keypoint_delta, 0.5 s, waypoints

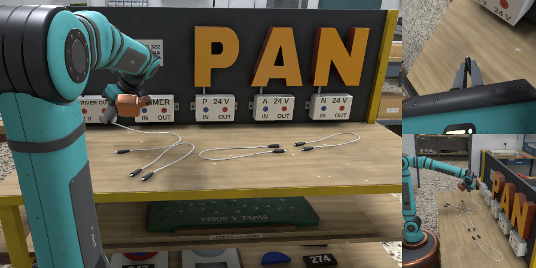R -290 349 1001, -56 82 11, 50 22 84, 10. Camera 440, 0 37 93, 100 -1 0

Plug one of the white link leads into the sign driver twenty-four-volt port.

R461501484521489598527490558
